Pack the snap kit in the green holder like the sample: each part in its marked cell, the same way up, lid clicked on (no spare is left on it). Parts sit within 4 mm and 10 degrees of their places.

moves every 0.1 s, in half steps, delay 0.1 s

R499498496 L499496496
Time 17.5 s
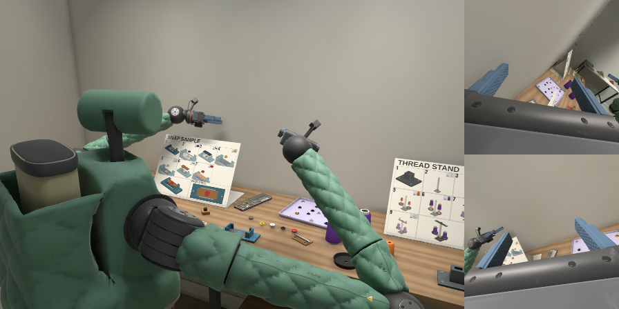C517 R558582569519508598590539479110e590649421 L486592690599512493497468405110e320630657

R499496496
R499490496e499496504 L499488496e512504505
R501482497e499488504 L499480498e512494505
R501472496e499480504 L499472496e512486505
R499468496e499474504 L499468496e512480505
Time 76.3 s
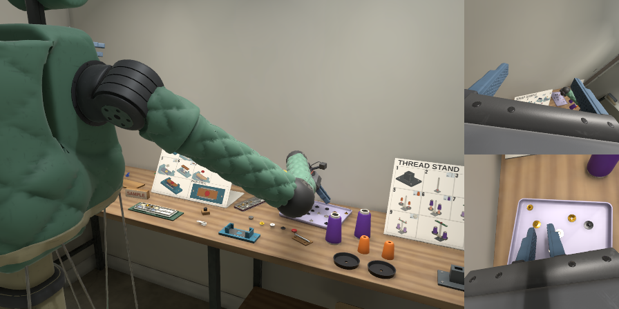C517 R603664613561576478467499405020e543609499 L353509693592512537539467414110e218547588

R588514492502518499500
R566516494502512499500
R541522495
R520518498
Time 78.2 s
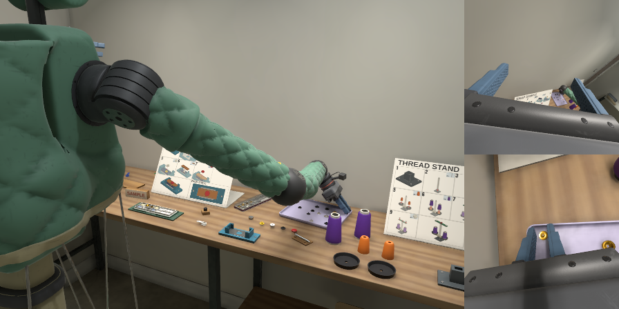C517 R622675612559576471456500410020e540606513 L352509693592512537539467414110e218547588

hold
R499498498
hold
hold
hold
R500498496500500500480
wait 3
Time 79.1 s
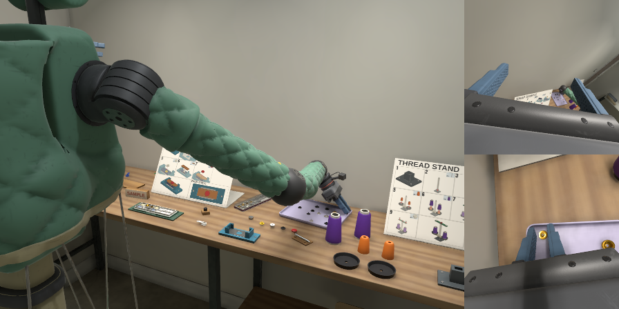C517 R622675612559576471457500410019e540606513 L352509693592512537539467414110e218547588

hold
hold
R501494497
R501482497
R501474497
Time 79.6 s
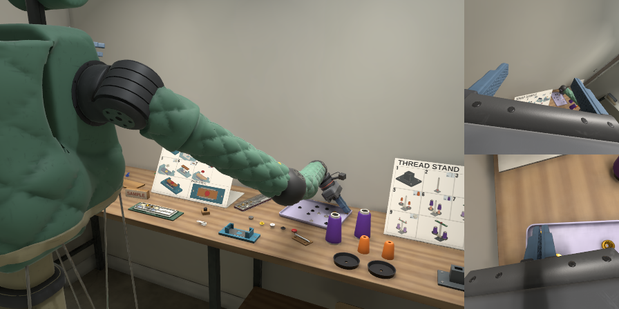C517 R622675612559575471457500410003e540606513 L352509693592512537539467414110e218547588

R501468497
R501474497
R501486497
hold
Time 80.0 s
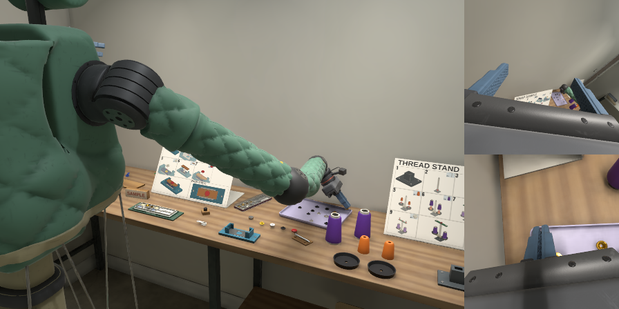C517 R622669612559576471457500410003e542605512 L352509693592512537539468414110e218547588

hold
R477494493500496500500
R449490488500490500500
R424486482500484500500
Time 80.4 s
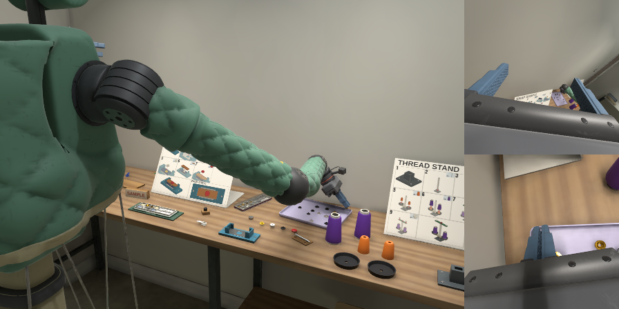C517 R620669612559575472458500409003e542606510 L353509693592512537539467414110e218547588

R407482480501480502500
R398482481501476502500
R395484483498474501500
R390486483498472501500
